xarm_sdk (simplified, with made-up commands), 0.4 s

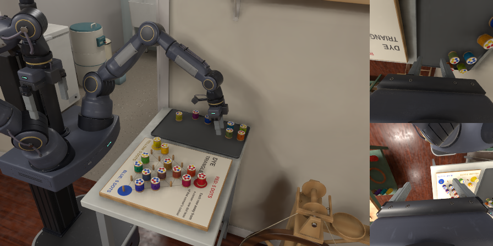R 220 -240 371, 0 0 -100, 0 100 0, 110. L 624 240 94, 24 1 -97, -3 100 0, 46. Base. Camera 813 -786 791, -27 79 -55, 94 35 4
right.set_servo_cartesian([220.1, -240.0, 370.8, 180.0, -0.1, -180.0])
right.set_gripper_position(850)
left.set_servo_cartesian([623.7, 239.6, 94.5, -179.9, 13.6, -178.2])
left.set_gripper_position(356)
base.move(0.0, 0.0, 0.0)

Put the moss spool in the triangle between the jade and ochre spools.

left.set_servo_cartesian([648.3, 308.7, 85.6, -180.2, 16.5, -177.1])
